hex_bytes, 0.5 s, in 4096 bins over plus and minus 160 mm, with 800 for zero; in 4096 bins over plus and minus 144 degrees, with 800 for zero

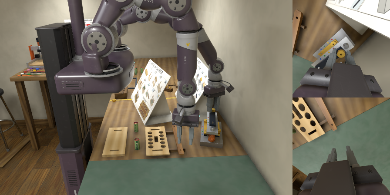R 133 497 752, 0 100 0, 97 0 -25, 33. L 318 509 1044, 0 100 0, 91 0 41, 31. Base. Camera 1488, -1 39 92, 100 3 0

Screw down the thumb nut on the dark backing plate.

800800800800800800A6E8018058008037FF9FEC6F800800800
